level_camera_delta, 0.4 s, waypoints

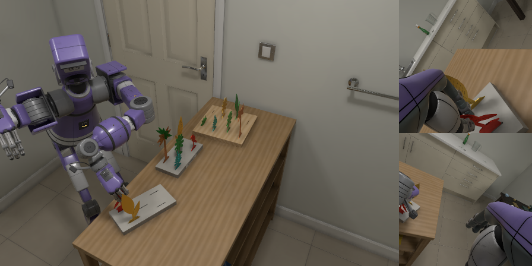R -614 686 832, 0 100 0, 63 0 -78, 96, tips 15 -12 123, 21 106 124, 4 106 125, -13 107 122. L -306 943 827, 24 96 15, -61 3 79, 0, tips 15 -38 124, 21 -53 126, 4 -53 125, -13 -47 122. Base. Camera 1042, 0 61 79, 100 0 0

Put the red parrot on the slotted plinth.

R500500500 L500505500500500500500t500497499i500503500m500501500r500500500 B500500500
